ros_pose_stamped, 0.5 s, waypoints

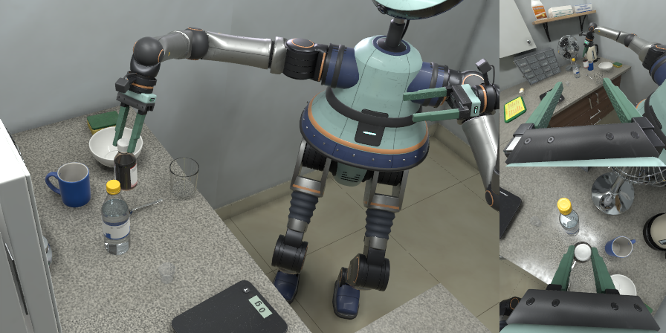R 460 -588 240, 43 -13 -89, -30 -95 -1, 31. L 314 54 409, 23 -95 -22, -97 -22 -7, 80. Camera 1458 -169 1135, -75 -9 -66, -20 97 10
right_pose: {position: {x: 0.4598, y: -0.5883, z: 0.2400}, orientation: {x: 0.961, y: -0.151, z: 0.231, w: 0.030}}
right_gripper: {position: 0.0314}
left_pose: {position: {x: 0.3140, y: 0.0542, z: 0.4089}, orientation: {x: 0.595, y: -0.504, z: 0.507, w: 0.367}}
left_gripper: {position: 0.0800}

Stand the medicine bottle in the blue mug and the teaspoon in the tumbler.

right_pose: {position: {x: 0.4511, y: -0.7128, z: 0.2521}, orientation: {x: 0.944, y: -0.229, z: 0.230, w: 0.053}}
right_gripper: {position: 0.0000}
left_pose: {position: {x: 0.3139, y: 0.0546, z: 0.4089}, orientation: {x: 0.595, y: -0.504, z: 0.507, w: 0.367}}
